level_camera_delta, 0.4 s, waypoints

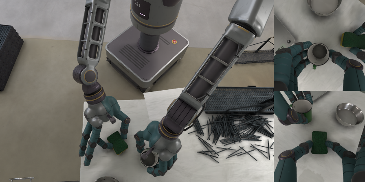R -46 934 167, 33 75 -57, -81 -9 -58, 48, tips 0 -40 232, 37 160 211, 0 36 235, -37 160 210. L 106 913 88, -21 93 -30, -70 8 71, 71, tips 0 49 232, 37 -41 234, 0 -51 235, -37 -41 234. Camera 969, 5 91 41, 100 -6 0

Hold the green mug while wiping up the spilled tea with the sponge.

R499500500500500500527t500485500i500504497m500516500r500504497 L500500500500500500502t500501500i500499500m500499500r500499500
